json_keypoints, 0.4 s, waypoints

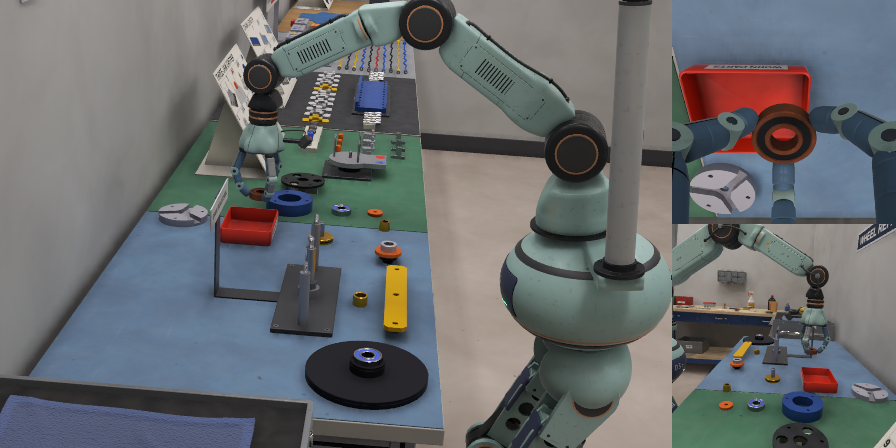R 608 -83 975, 0 1 -100, 48 88 1, 42, tips 0 -29 146, 26 14 146, -25 14 146. Base. Camera 353 1841 1648, 4 -93 -36, -100 -7 6
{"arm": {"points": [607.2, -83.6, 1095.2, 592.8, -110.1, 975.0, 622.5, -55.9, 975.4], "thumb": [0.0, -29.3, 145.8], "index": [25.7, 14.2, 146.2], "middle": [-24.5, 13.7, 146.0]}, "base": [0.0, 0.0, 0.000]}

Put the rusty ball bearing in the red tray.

{"arm": {"points": [625.4, -120.1, 1066.0, 615.3, -140.6, 945.9, 637.9, -99.6, 946.2], "thumb": [0.0, -20.3, 142.4], "index": [11.8, 7.3, 140.8], "middle": [-11.9, 6.9, 140.5]}}
